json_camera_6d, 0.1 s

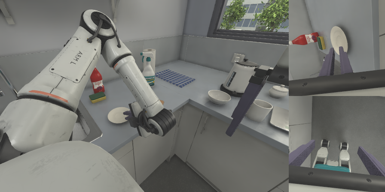R 226 97 197, 0 84 55, 65 42 -64, 128. L -81 92 554, -50 7 86, 31 94 11, 14. Camera 460, 0 -84 -55
{"right": {"position": [0.226, 0.097, 0.197], "rotation": [0.762, -0.354, 0.542, 0.647, 0.417, -0.638], "gripper": 0.128}, "left": {"position": [-0.081, 0.092, 0.554], "rotation": [0.805, -0.322, 0.498, 0.312, 0.944, 0.106], "gripper": 0.014}}

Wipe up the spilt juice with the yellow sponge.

{"right": {"position": [0.226, 0.097, 0.197], "rotation": [0.762, -0.354, 0.542, 0.647, 0.417, -0.638], "gripper": 0.128}, "left": {"position": [-0.089, 0.083, 0.558], "rotation": [0.778, -0.374, 0.505, 0.367, 0.923, 0.118], "gripper": 0.054}}
